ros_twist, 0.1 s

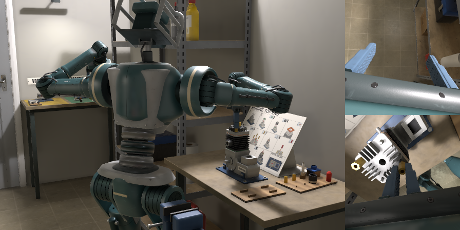R 455 -180 235, 0 -1 -100, -85 -53 0, 12. L 339 530 422, 46 49 -74, 72 -69 0, 95. Base. Camera -1178 -864 612, 83 52 -18, 53 -85 -1

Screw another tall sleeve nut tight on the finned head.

right_twist: {linear: {x: 0.000, y: 0.000, z: 0.000}, angular: {x: 0.01, y: -0.01, z: -2.18}}
right_gripper: {position: 0.008}
left_twist: {linear: {x: 0.000, y: 0.000, z: 0.000}, angular: {x: 0.00, y: 0.00, z: 0.00}}
left_gripper: {position: 0.095}
cmd_vel: {linear: {x: 0.000, y: 0.000}, angular: {z: 0.00}}
